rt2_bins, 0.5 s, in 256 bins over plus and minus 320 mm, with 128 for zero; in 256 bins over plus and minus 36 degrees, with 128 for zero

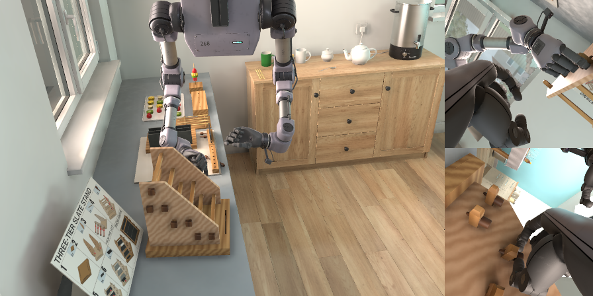R 282 -123 159, 99 -10 -8, 10 99 10, 2, tips 15 34 108, 22 57 110, 5 45 63, -12 43 56, -28 40 51. L 212 17 270, 73 -62 30, 64 77 2, 11, tips 15 -28 108, 22 -65 110, 5 -43 74, -11 -40 66, -27 -38 59. Base. Camera 1650 156 1083, -86 -10 -50, -8 99 -6

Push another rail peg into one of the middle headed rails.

0 128 128 128 128 128 128 238 128 126 128 128 131 129 128 128 128 128 128 128 128 128 128 128 128 128 128 128 128 227 128 128 128 128 128 128 128 128 128 128 128 128 128 128 128 128 128 128
